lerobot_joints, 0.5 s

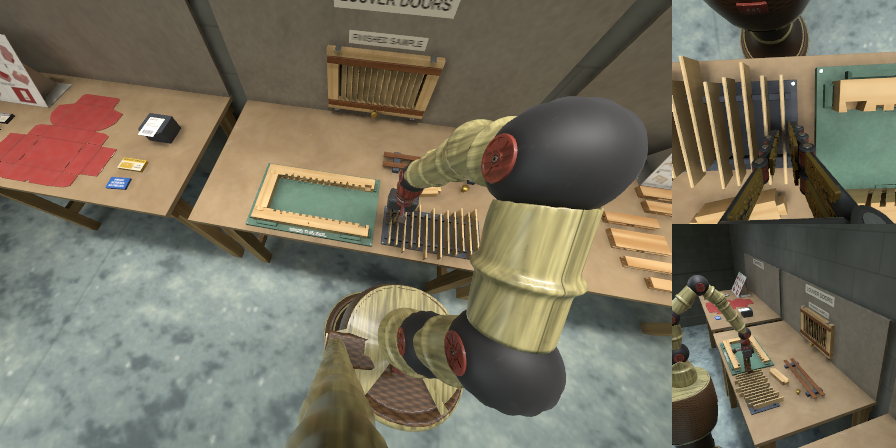R joints -8 0 41 111 0 28 7, 441 55 50, 0 0 -100, 0 100 0, 15. Torso joints 267. Base. Head 11 66. Camera 35 203 846, 40 7 -91, 19 -98 0
{"j1.pos": -7.6, "j2.pos": 0.5, "j3.pos": 40.5, "j4.pos": 111.0, "j5.pos": 0.0, "j6.pos": 27.9, "j7.pos": 7.5, "grip.pos": 12, "t1.pos": 266.5, "forward.pos": 0.0, "left.pos": 0.0, "turn_left.pos": 0.0, "pan.pos": 10.7, "tilt.pos": 65.9}

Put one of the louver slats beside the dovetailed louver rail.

{"j1.pos": -7.5, "j2.pos": 1.2, "j3.pos": 41.2, "j4.pos": 110.7, "j5.pos": -0.1, "j6.pos": 26.8, "j7.pos": 7.5, "grip.pos": 0, "t1.pos": 266.6, "forward.pos": 0.0, "left.pos": 0.0, "turn_left.pos": 0.0, "pan.pos": 10.7, "tilt.pos": 65.9}
